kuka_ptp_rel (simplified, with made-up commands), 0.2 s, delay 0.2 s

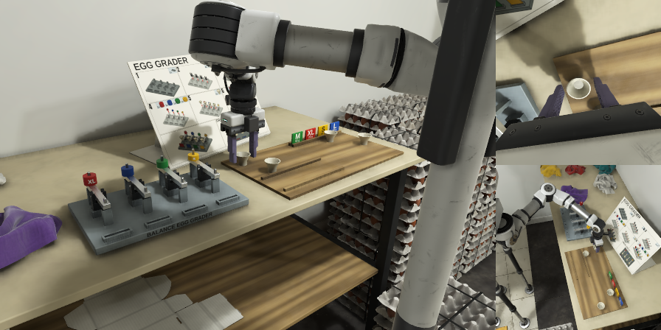R joints -61 98 108 98 84 72 -50, 745 128 36, 0 0 -100, 26 -97 0, 56. Torso joints 650. Base. Camera -153 518 423, 84 -38 -39, -41 -91 1

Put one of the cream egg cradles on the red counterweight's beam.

PTP_REL {A1 0.00, A2 -0.01, A3 0.02, A4 0.04, A5 0.03, A6 -0.02, A7 -0.05}
GRIP(33.5)
